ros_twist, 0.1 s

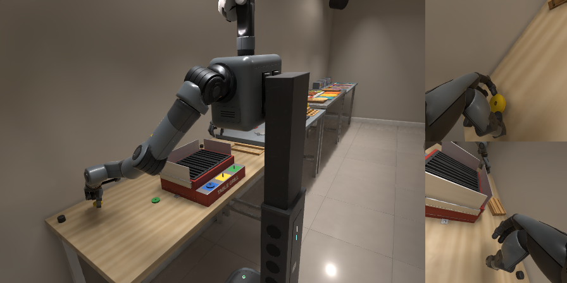R 507 -433 168, 0 0 -100, 58 81 0, 39, tips 16 19 124, 26 74 125, 6 75 125, -13 40 67. L 638 380 44, 5 12 -99, -96 28 -2, 21, tips 17 -20 108, 26 -71 109, 6 -44 65, -13 -41 58. Base. Camera -381 810 656, 57 -75 -33, -81 -58 -6

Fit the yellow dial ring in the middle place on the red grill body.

right_twist: {linear: {x: 0.000, y: 0.000, z: 0.000}, angular: {x: 0.00, y: 0.00, z: 0.00}}
right_gripper: {position: 0.040}
right_thumb: {thumb_x: 0.000, thumb_y: 0.000, thumb_z: 0.000}
right_index: {index_x: 0.000, index_y: 0.000, index_z: 0.000}
right_middle: {middle_x: 0.000, middle_y: 0.000, middle_z: 0.000}
right_ring: {ring_x: 0.000, ring_y: 0.000, ring_z: 0.000}
left_twist: {linear: {x: -0.055, y: -0.064, z: 0.203}, angular: {x: -0.03, y: 0.10, z: -0.23}}
left_gripper: {position: 0.006}
left_thumb: {thumb_x: 0.000, thumb_y: 0.000, thumb_z: 0.000}
left_index: {index_x: 0.000, index_y: 0.000, index_z: 0.000}
left_middle: {middle_x: 0.000, middle_y: 0.000, middle_z: 0.000}
left_ring: {ring_x: 0.000, ring_y: 0.000, ring_z: 0.000}
cmd_vel: {linear: {x: 0.000, y: 0.000}, angular: {z: 0.00}}
